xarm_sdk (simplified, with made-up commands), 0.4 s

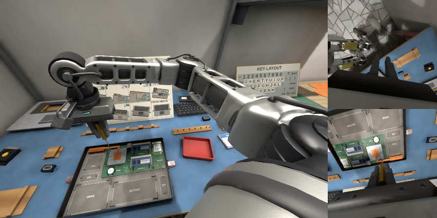R 425 -57 121, 0 0 -100, 48 88 0, 16. L 289 289 196, 0 0 -100, 99 16 0, 16. Base. Head -39 39. Camera 106 -54 423, 60 -49 -63, -63 -78 0
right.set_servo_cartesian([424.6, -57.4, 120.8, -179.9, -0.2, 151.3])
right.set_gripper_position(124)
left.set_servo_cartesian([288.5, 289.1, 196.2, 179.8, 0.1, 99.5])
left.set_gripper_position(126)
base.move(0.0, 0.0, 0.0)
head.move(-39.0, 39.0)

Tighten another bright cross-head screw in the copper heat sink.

right.set_servo_cartesian([424.8, -57.4, 118.8, -180.1, 0.1, 95.5])
right.set_gripper_position(0)
left.set_servo_cartesian([289.0, 289.0, 196.1, 179.8, 0.1, 99.5])
base.move(-0.1, 0.0, 0.0)
head.move(-38.8, 39.0)
